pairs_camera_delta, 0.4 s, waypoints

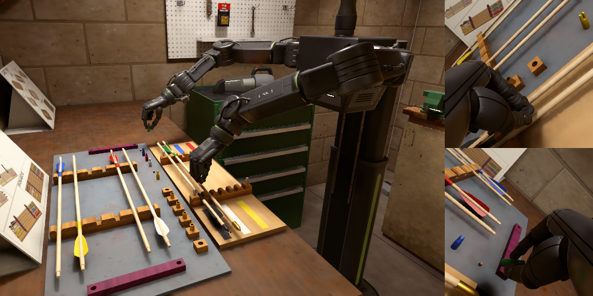R -268 -79 1161, -25 94 23, -87 -12 -47, 0, tips 12 30 104, 14 48 105, 5 37 58, -8 34 51, -18 34 46. L -56 82 853, -1 93 36, 90 -15 40, 0, tips 12 -35 105, 20 -42 105, 5 -42 105, -9 -35 52, -18 -34 47. Base. Camera 445, 1 -93 -36

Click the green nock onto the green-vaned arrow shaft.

R: position x=+7 y=-2 z=+7 rotation rx=-13.2 ry=-1.6 rz=-1.5 grip=-1 thumb thumb_x=+1 thumb_y=+5 thumb_z=-2 index index_x=+0 index_y=-4 index_z=-2 middle middle_x=+0 middle_y=+0 middle_z=+1 ring ring_x=+0 ring_y=+0 ring_z=+0 little little_x=+0 little_y=+0 little_z=+0 | L: position x=+0 y=+0 z=+0 grip=+1 thumb thumb_x=+1 thumb_y=-4 thumb_z=-1 index index_x=-1 index_y=+2 index_z=+0 middle middle_x=+0 middle_y=+2 middle_z=-1 ring ring_x=+0 ring_y=+0 ring_z=+0 little little_x=+1 little_y=+1 little_z=+1 | base forward=+0 left=+0 turn_left=+0.0
